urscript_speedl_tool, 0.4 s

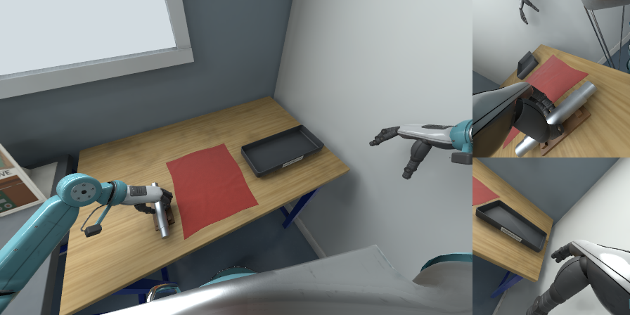R 429 363 288, 0 100 0, -20 0 98, 96, tips 15 -12 123, 21 106 124, 4 106 125. L -253 534 210, 0 100 0, -90 0 -44, 23, tips 16 -28 124, 21 -65 125, 4 -66 125. Base. Head -12 52. Camera 1409, 0 78 62, 100 0 0

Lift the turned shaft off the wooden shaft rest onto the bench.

speedl(in_tool([0.000, 0.000, 0.000, 0.00, 0.00, 0.00]), a=5) # right
rq_move(0) # right
set_thumb([0.000, 0.000, 0.000]) # right
set_index([0.000, 0.000, 0.000]) # right
set_middle([0.000, 0.000, 0.000]) # right
speedl(in_tool([-0.003, 0.001, -0.003, 0.00, 0.00, 0.00]), a=5) # left
rq_move(234) # left
set_thumb([0.000, -0.005, -0.002]) # left
set_index([0.000, 0.000, 0.000]) # left
set_middle([0.000, 0.003, -0.001]) # left
set_base([0.000, 0.000, 0.000])
set_head([0.00, 0.00])
